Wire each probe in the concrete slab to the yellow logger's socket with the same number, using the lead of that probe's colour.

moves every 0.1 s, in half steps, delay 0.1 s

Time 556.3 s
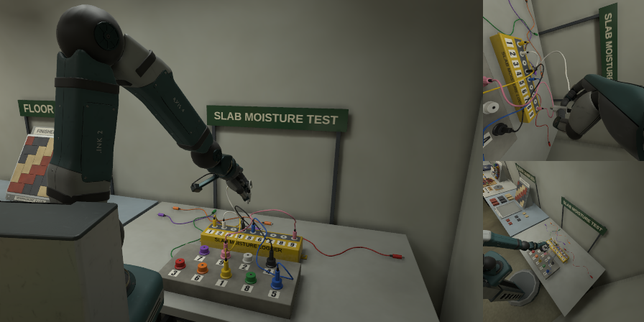C514 R508582471559580508501490599002t518533608i519556610m507545563e442478385

R500628500493492492500
R500616500
R500600500498498499500
R498580499t504528479i507473477
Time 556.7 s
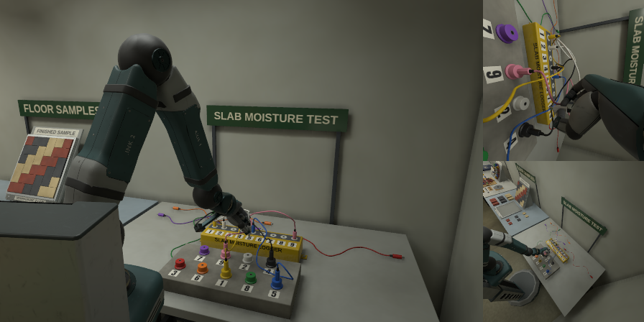C514 R509611471563577507496494600002t518533608i519556610m507545563e460488410

R498560499
R497532500
hold
hold
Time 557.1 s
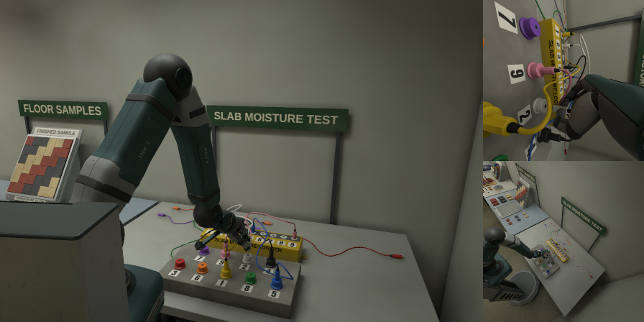C514 R509619471563577507495494600002t518533608i518556610m507545563e464493417

R500500500
hold
hold
hold
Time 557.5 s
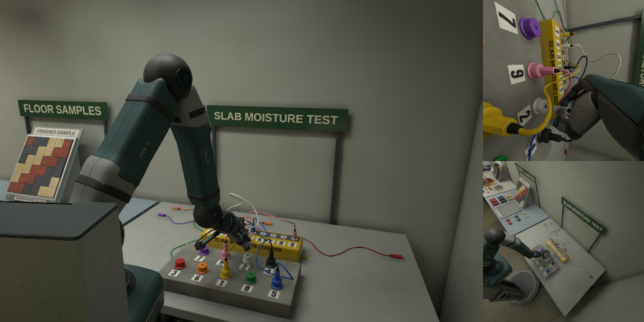C514 R509619471563577507496494600002t518533608i518556610m507545563e464493417

hold
hold
hold
hold
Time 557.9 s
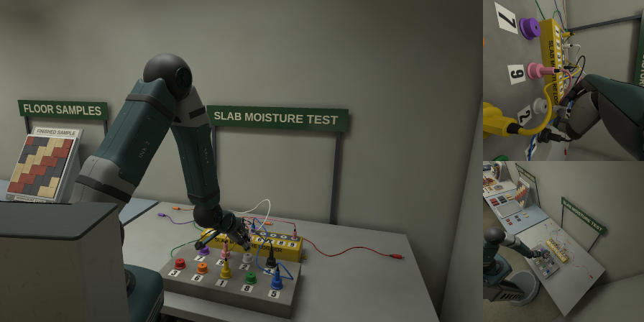C514 R509619471563577507496494600002t518533608i518556610m507545563e464493417

hold
hold
hold
hold
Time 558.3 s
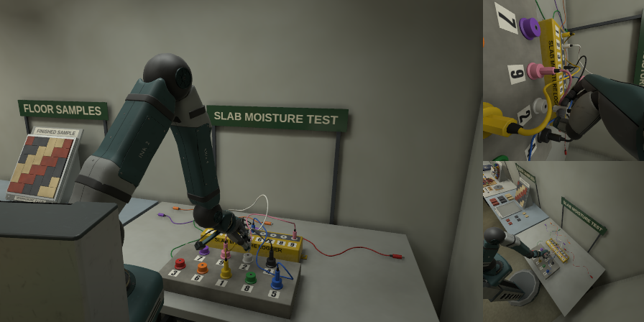C514 R509619471563577507496494600002t518533608i518556610m507545563e464493417

hold
hold
R498506499499496494500
R494512498497492490500
R496516499498494493500
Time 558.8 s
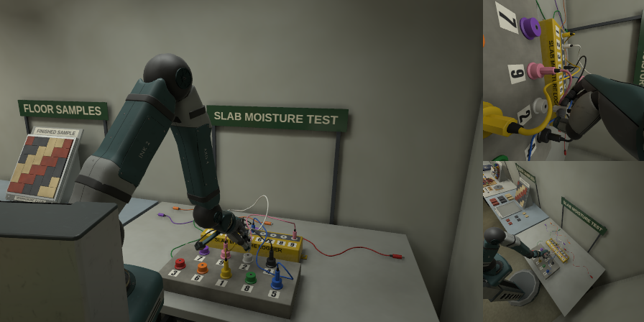C514 R509619471564576508494494600002t518533608i518556610m507545563e465494417

R499512502
R500510500
R500508500
R500510500
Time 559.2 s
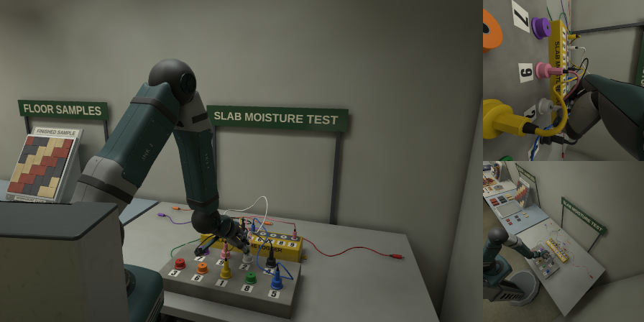C514 R508622471566574509492495600002t518534608i518556610m507545563e466496420

R500512500500500500500
hold
hold
hold
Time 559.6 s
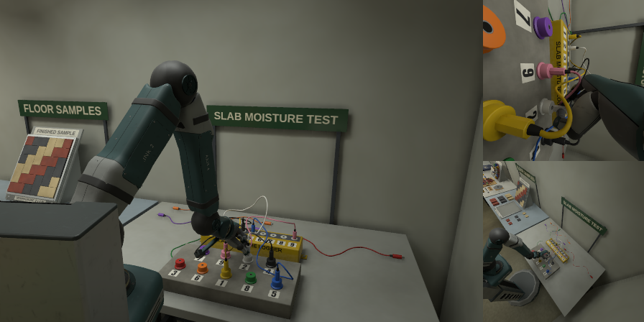C514 R508623471566574509491495600002t518534608i518556610m507545563e467497421

R500510497
R500514497
R500518497
R501518496
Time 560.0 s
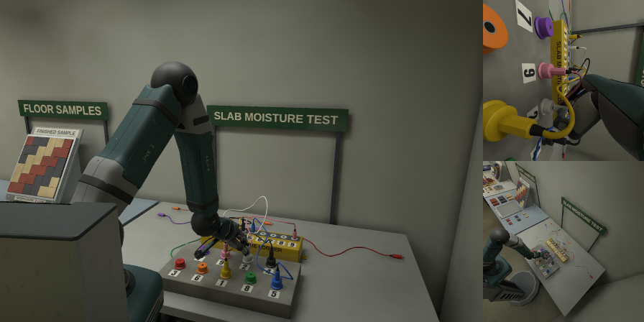C514 R508623471567574509492495600002t518534607i518557610m507545563e467497421

R499516494
R499516494
hold
hold
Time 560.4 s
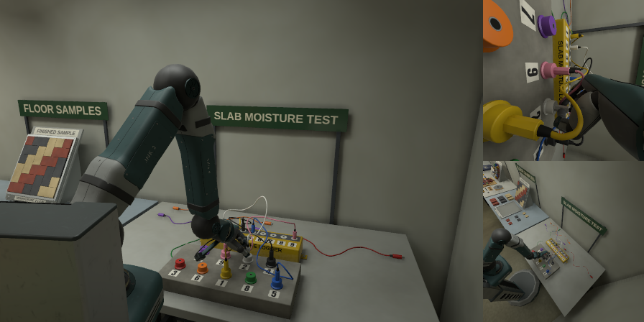C514 R508625471567574510492494600001t517534607i518557610m507545563e468498422

R500508497499500502500
R500504500500500500500t504527481i507473478
Rt503520487i505480484m500500503
Rt501504496i501497494m500499506
Rt500493499i499510497m500499511
Rt500491499i499512497
Rt500489501i499513499
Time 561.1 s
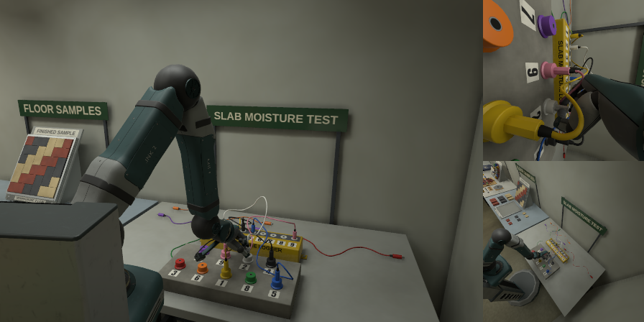C514 R508625471567574510492494600005t517532606i518561607m507543570e468499422

R503500500t500494500i499506500
Rt500499500m499500503
R500498500t500501500i500499501
R476480504500494500500
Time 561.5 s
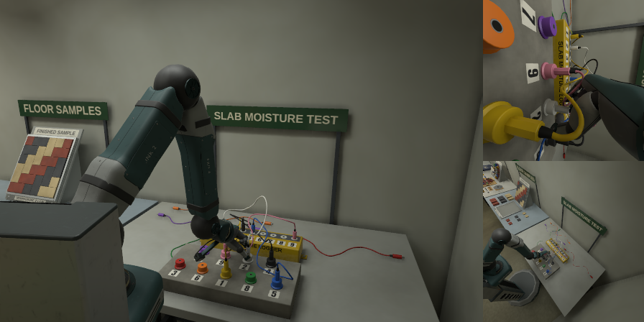C514 R508625471567574510492494599018t517524606i517570607m506543573e468498422

R453456511500488500500m500501502
R452422513499488502500m500501500
R459400514498492503500m500500499
R455390518498490506500
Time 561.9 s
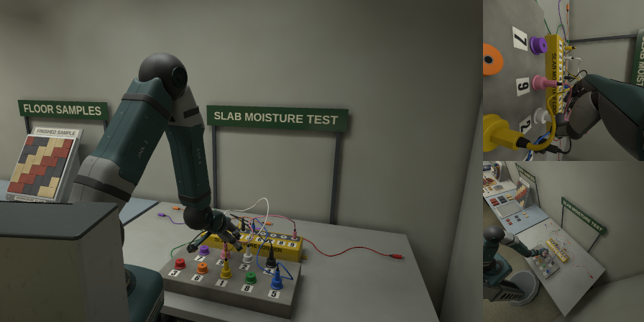C514 R501615473566574513486495599016t517525606i517569608m506544576e460491416

R443394527498488506500t500504500i500495500
R429414536496482505500t500506498i501494498m500500498
R417440541495480506500t500504500i500496500m501500500
R406474548497478508500t500506498i501493497m500500499
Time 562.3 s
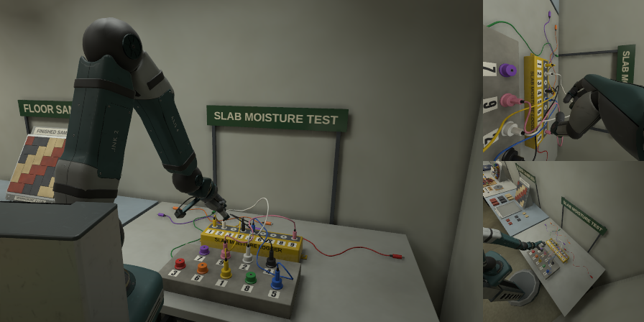C514 R489594478562576518476496597012t517528606i517566608m506543574e444480395

R397506554497476508500t500500501i500500501m500500501
R396536555496476505500t501502499i501495498m500500499
R400560553496476505500t500497501i499503501m500500501
R408578552498480506500
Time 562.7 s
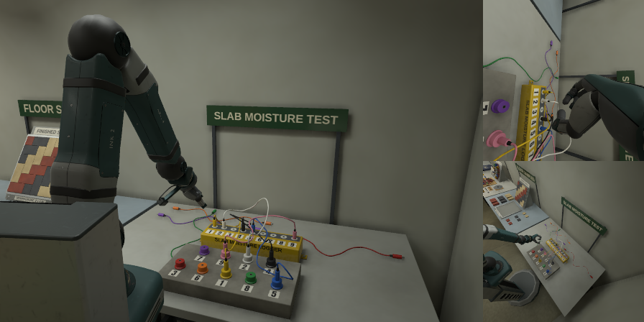C514 R468593488555580526460498592006t517531606i518562607m506543574e440480397

R415592547498482506500
R424600542496484505500
R434604539498486503500
R446600534498490503500
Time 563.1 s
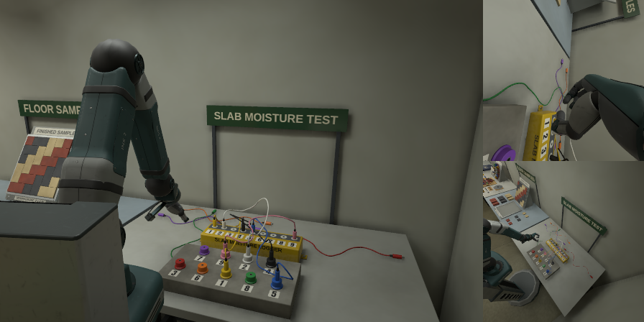C514 R451611498548582530448499586010t517529606i518564607m506543574e439488418

R457592525498492503500
R470578515
R483560509499498502500
R491534505
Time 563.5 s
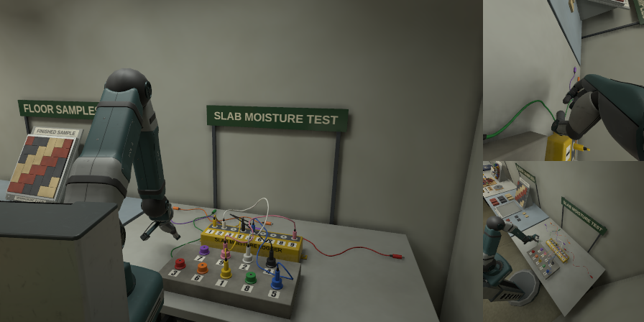C514 R442632504545584531443500582010t517529606i518565607m506543574e437503438

R494512501
hold
hold
R497518500
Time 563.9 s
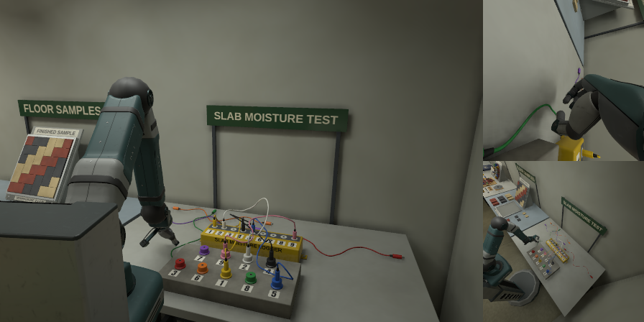C514 R441635504545584531443500582010t517529606i518565607m506543574e436505439

R497536500
R498540499500500500500
R498534499
R498526499
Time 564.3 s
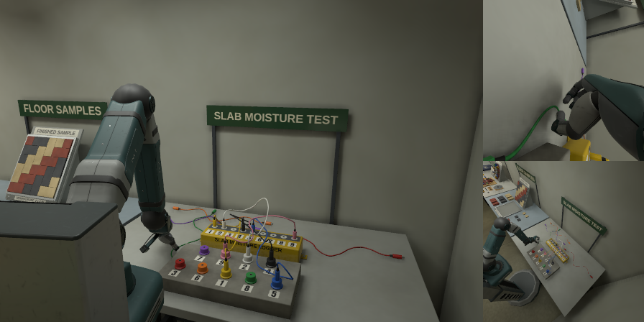C514 R441642504544584531443500582010t517529606i518565607m506543574e436511444

R500518500
R500510500
hold
Rt501504501i500496501
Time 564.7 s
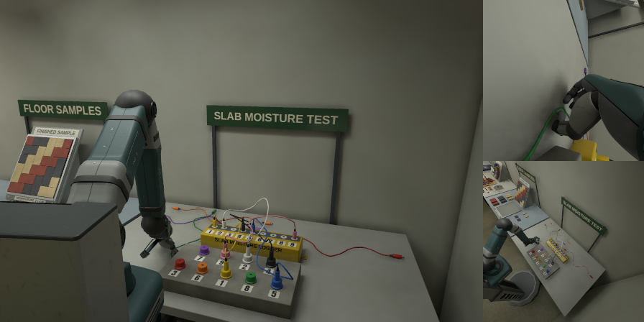C514 R441644504544584532443499582009t517529606i518564607m506543574e436512445

hold
hold
Rt501503500i500496501
Ri500496501
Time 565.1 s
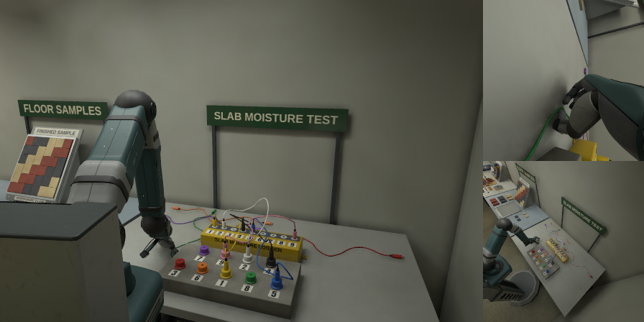C514 R440644505544584532443499582005t517532606i518562607m506543574e436512445

Rt501498500
Rt501496501i501496501
Ri500496501
Ri500496501
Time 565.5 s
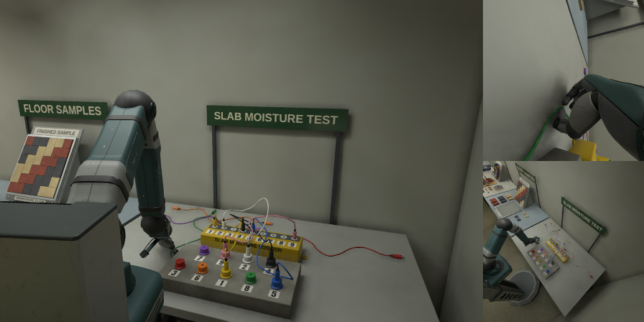C514 R440644505544584532443499582004t517532606i518559607m506543574e436512445

Ri500496501
Ri500496501
Ri500496501
Ri500496501
Rt501500500i500500501
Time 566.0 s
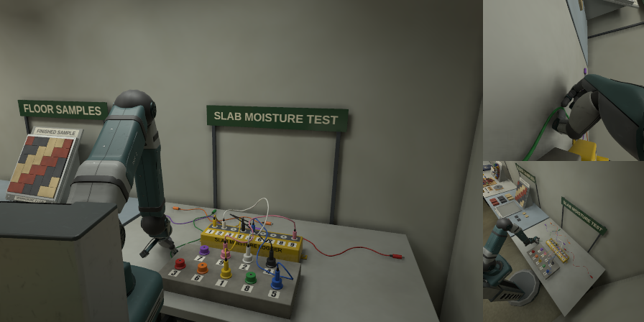C514 R440644505544584532443499582002t517532606i519554607m506543574e436512445

R504510495t501506498i501496498m500500498
Rt501511495i502492495m500500497
Rt501514494i502489494m500500497
Rt501511495i501490495m500500497
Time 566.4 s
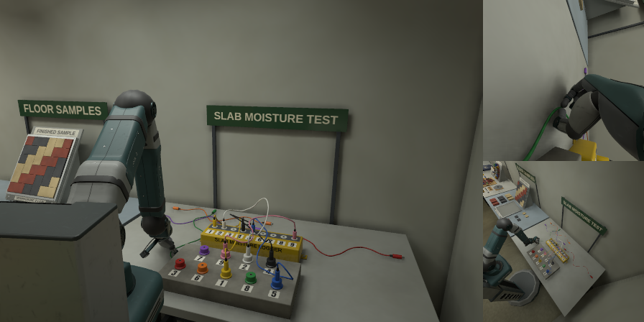C514 R441644505544584532443499582000t518536604i520551605m506543573e436512445

Rt501511495m500500497
Ri501490495m500500497
Rt501512494i501489494m500500497
Ri502489494m500500497
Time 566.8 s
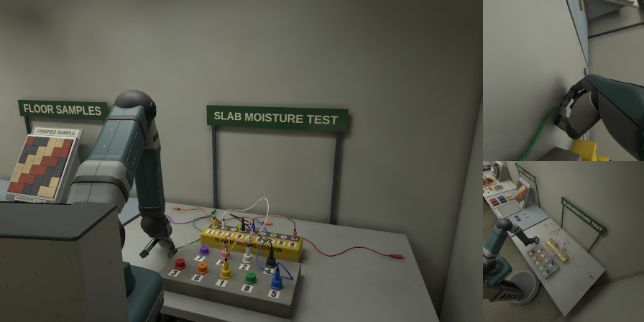C514 R440644505544584532443499582000t518537605i520550605m506543569e436512445

R504508498m500500497
R504504498t501513493i502488493m500500497
R504496498
R504486498t502513493m500501498
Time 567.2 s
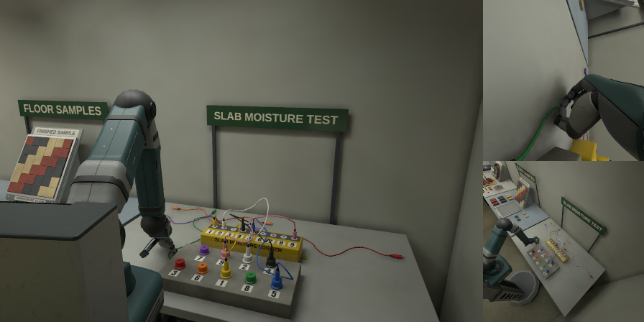C514 R440644504544584531443499582000t518537606i520550606m506543565e436512445

R503472500i502489493
R500464500t501509496i502492496m500501498
R500462500t501507497i501494497m500501499
R501472498
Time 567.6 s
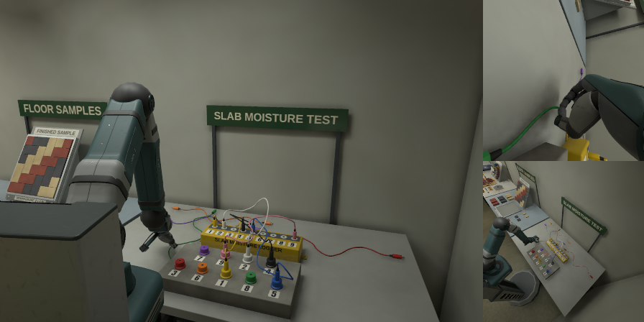C514 R441638504544584531443499582000t518537607i519549607m506544563e436508442

R502486501t501508496i501494496
R502496501
hold
hold
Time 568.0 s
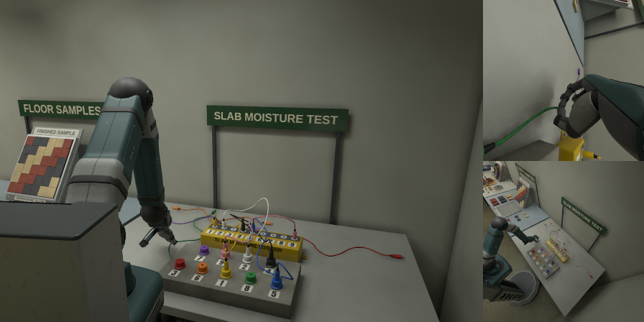C514 R441635504544584531443500582000t519537607i522549608m506545563e436505439

hold
hold
R497480500
R496454502
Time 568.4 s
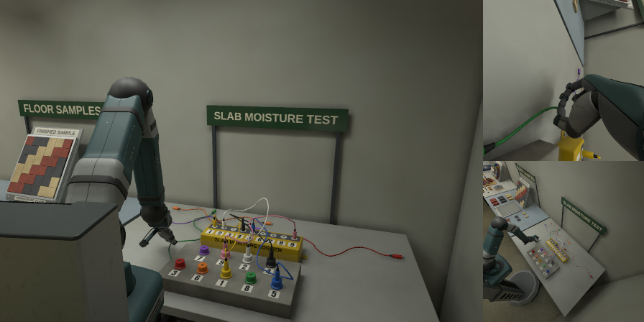C514 R441635504544584531443500582000t519537607i522549608m506545563e436505439

R491434505498502503500
R483424509495504509500
R470428515495510516500
R457444519491514524500
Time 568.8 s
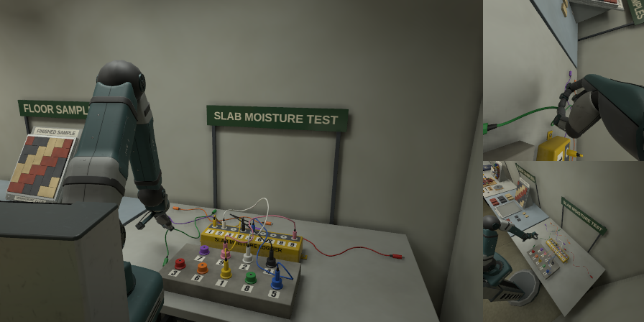C514 R438620506541587529445499583000t519537607i522549608m506545563e435496430

R444470522489516527500
R438496520488518529500
R440524512489520527500t500509495i499493495
R449548506489520524500t500511494i499492494
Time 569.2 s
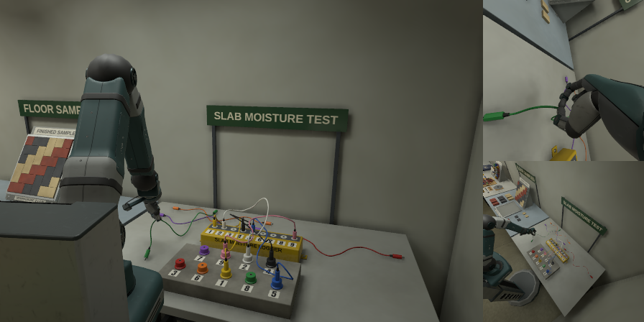C514 R426616509526595517457496590000t519537607i522549608m506545563e432493425

R467570507491516518500t500512493i500490493
R484584510494512511500t501511494i502491494
R497584513498508506500t501508496i501493496
R505574517t501509495i502493495
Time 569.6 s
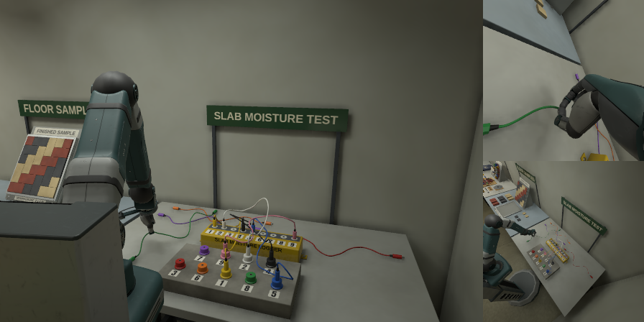C514 R420632511516598508467498594000t517537607i519549608m506545563e429501436

R509560515502502501500t501510494i502491494
R509546512500502500500t501511494
R507524508t500503499i500500499m500500502
R503508502t499489504i498518504m500499505
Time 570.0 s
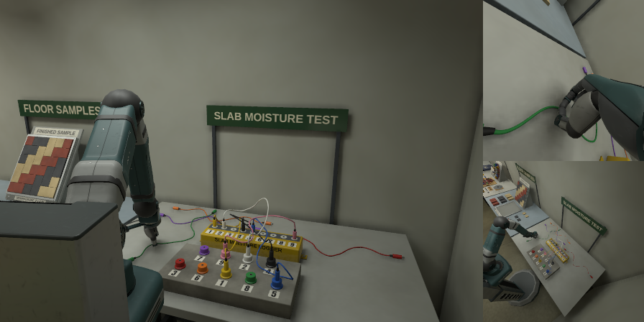C514 R421644514516598508469498595000t517537607i519549608m506545563e429512445

Rt497477505i496531505m500497508
Rt498476504i496529504m500499509
R501502498500500500500t497481503i497522502
Rt497485500i498513500m500501504
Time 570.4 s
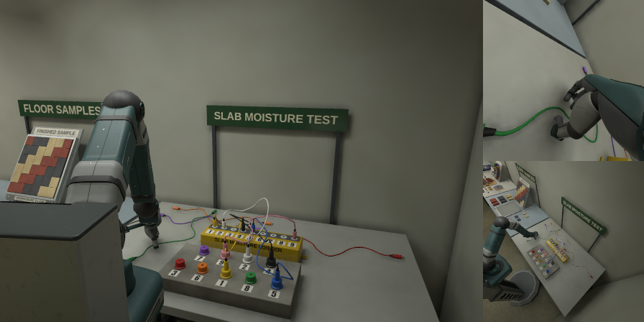C514 R421643514516598508469497595029t515518611i515580612m506543572e429512445

Rt498487500i499508500
Rt499489500i501500500
R501496498t500493501i501496501
R500490497t503496501i501495500
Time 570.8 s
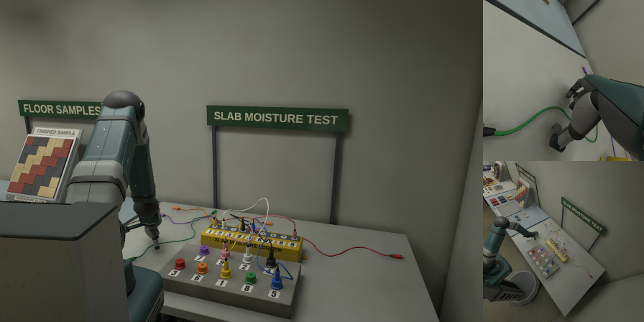C514 R421643514516598508469497595042t513507610i515586612m506543574e429512445

R501486493t502501501i500497500
R504486488t502506501
R506490482t501506500
R508492481500502500500
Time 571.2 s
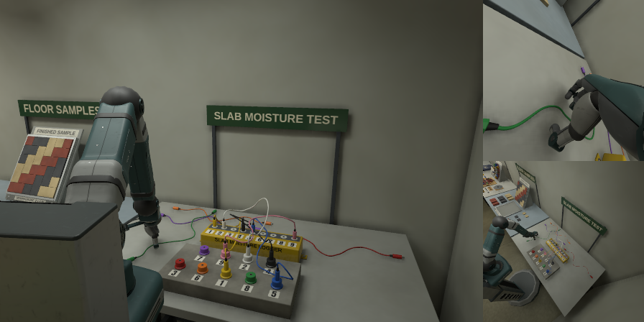C514 R422641512516598508469497595039t515508612i515582613m506543574e429510443

R504484488t500502500
R501474496t500501500
R501464498
R500456500
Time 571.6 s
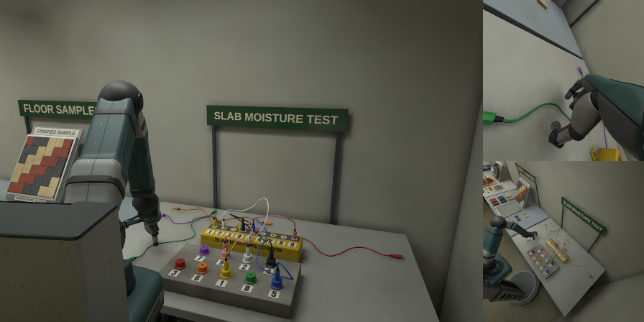C514 R422636510516598508470497595036t515512612i515582613m506543574e430507441

R500454500
R500456500
R500472500
hold
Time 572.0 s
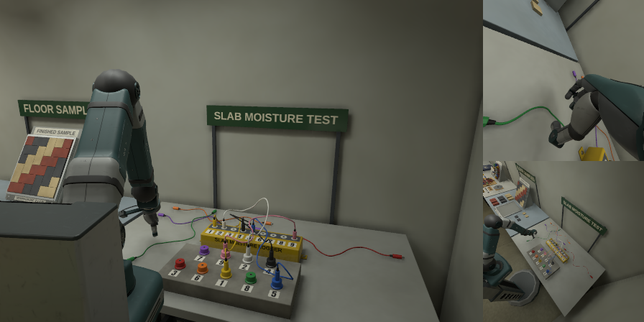C514 R422627510516598508470497595036t515512612i515582613m506543574e430500434

hold
hold
R493486487501494496500t501506495i501494495
R484476472503486492500t502512495i502488495
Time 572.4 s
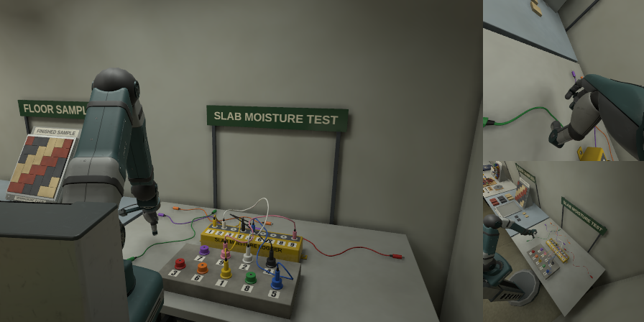C514 R422626510516598508470497595036t515512612i515581613m506543574e430500434

R473486453504478488500
R463504440504472485500t501507498i501495499
R458518434504470485500t500503498i500498498m500500499
R456524433507468485500t500499500i500498500m499500500
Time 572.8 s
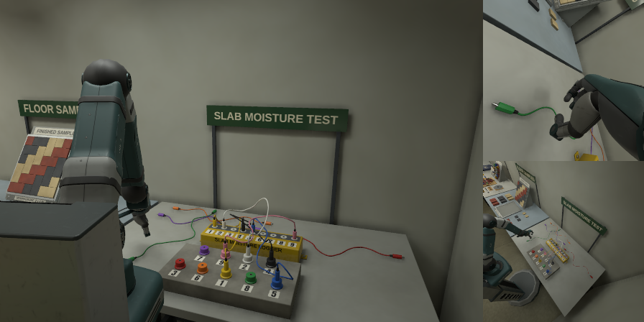C514 R416625499523596515453498588019t517523607i517570608m506543574e428495428

R461528439505470487500t500499500m500500501
R468528450504476488500t500499500i500499500m500500501
R477526464503482492500t500506498i501494498m500500498
R484522478502488494500t500502500i500499500m500500499
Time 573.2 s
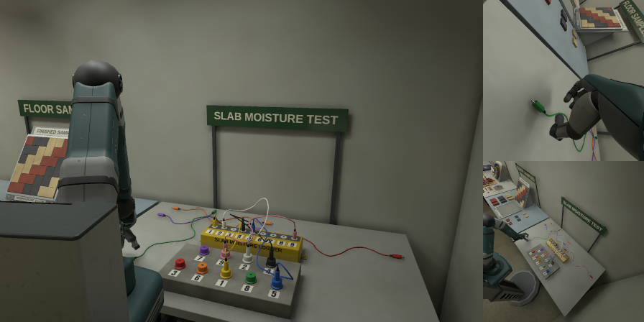C514 R410630488528593524436499577018t517523606i517569607m506543575e423496428

R491514488t500504499i500496499m500500499
Rt500499501i499503501m500500501
R498502499500500500500
R500500500
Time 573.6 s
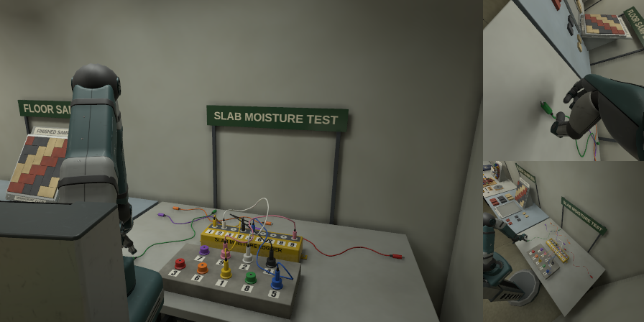C514 R408633486529592526433500574014t517526606i517567607m506543573e421498430

R499502502
R499518502
R500534500
R500538500
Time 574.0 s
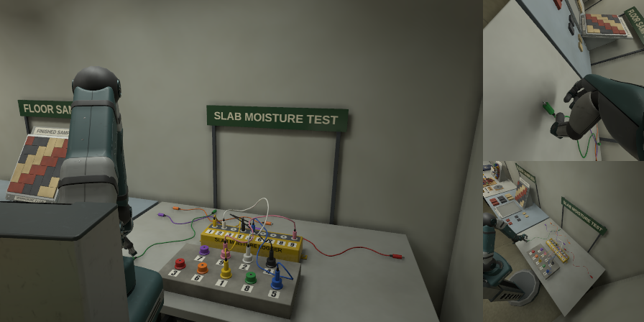C514 R408635486529592526433500574016t517525606i517569607m506543574e421499431

R501534498
R501526498
R500518500t501505500i501495500
hold
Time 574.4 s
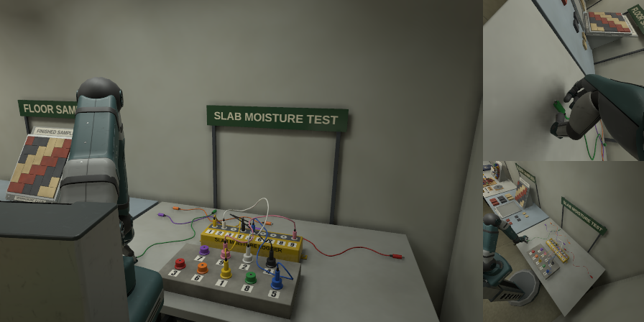C514 R408642486529592526433500574016t517525606i517569607m506543574e419505437

R500502500
Ri500495500
Rt500501500i500495500
Rt500501500
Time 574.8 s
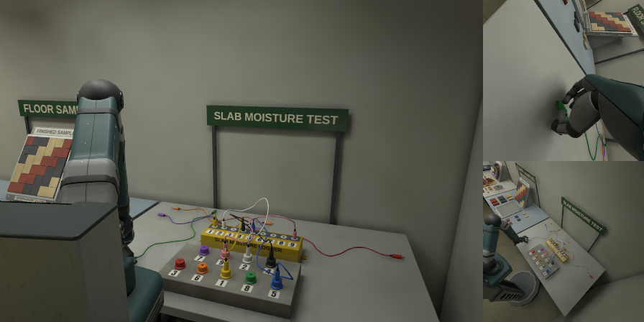C514 R408643486529592526433500574007t518531606i518562608m506543574e419506438

Rt500502500i501495500
Rt500503500i501495500
Rt500504500
Rt500504500i500495500
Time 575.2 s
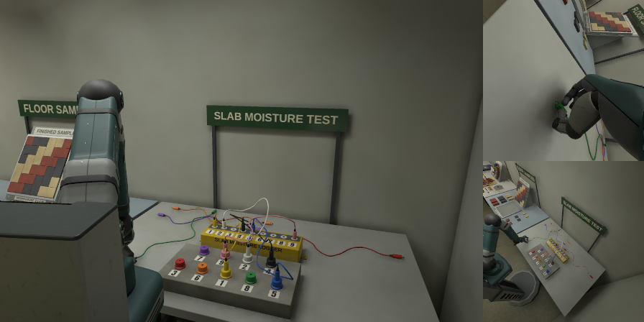C514 R408643486529592526433500574003t518533607i519557608m506543574e419506438

Rt500501499i500499499
Rt500502498i500497498m500500497
R500502500499502502500
R502500501491516511500t501503498i501496498m500500497
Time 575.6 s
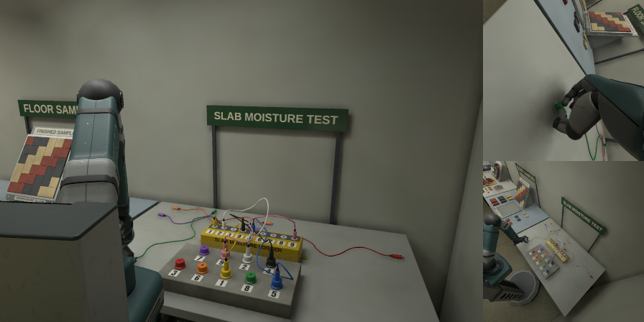C514 R408643486529592526433500575002t517533606i518557608m506543572e419506438

R503500502484530520500m500500497
R503500502483540528500
R503500502483546532500m500500497
R504500501484550533500
